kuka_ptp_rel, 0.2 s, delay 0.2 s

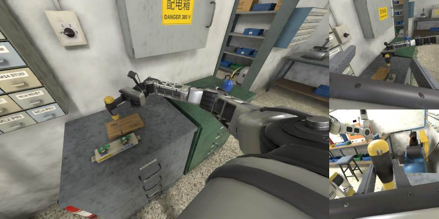R joints 62 39 -64 70 -26 78 -91, 482 -85 234, -25 97 -6, 97 25 0, 33. L joints 38 55 27 117 -55 81 -32, 331 256 512, 38 -92 -7, -87 -34 -37, 110. Torso joints 466. Base. Head -37 40. Camera 108 -51 499, 61 -46 -64, -60 -80 0

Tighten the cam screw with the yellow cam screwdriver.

R: PTP_REL {A1 -0.66, A2 -0.38, A3 -0.05, A4 -0.77, A5 -0.24, A6 0.30, A7 -0.88}
R: GRIP(22.8)
L: PTP_REL {A1 0.04, A2 0.01, A3 -0.08, A4 -0.01, A5 -0.02, A6 -0.03, A7 -0.01}
